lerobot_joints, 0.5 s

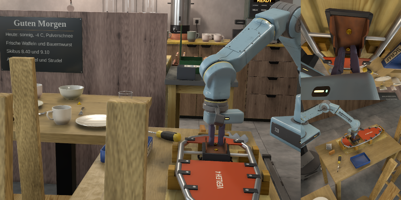R joints -38 53 -13 70 -7 68 98, 608 326 75, 1 0 -100, 100 -6 1, 15. Torso joints 485. Base. Camera 1077 1417 445, -25 -95 -21, -97 25 2
{"j1.pos": -37.5, "j2.pos": 52.6, "j3.pos": -12.9, "j4.pos": 70.4, "j5.pos": -7.1, "j6.pos": 68.1, "j7.pos": 98.2, "grip.pos": 21, "t1.pos": 485.3, "forward.pos": 0.0, "left.pos": 0.0, "turn_left.pos": 0.0}

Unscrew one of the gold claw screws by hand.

{"j1.pos": -45.3, "j2.pos": 53.7, "j3.pos": -28.2, "j4.pos": 72.9, "j5.pos": 6.8, "j6.pos": 69.4, "j7.pos": 150.3, "grip.pos": 21, "t1.pos": 485.5, "forward.pos": 0.1, "left.pos": 0.2, "turn_left.pos": 0.0}
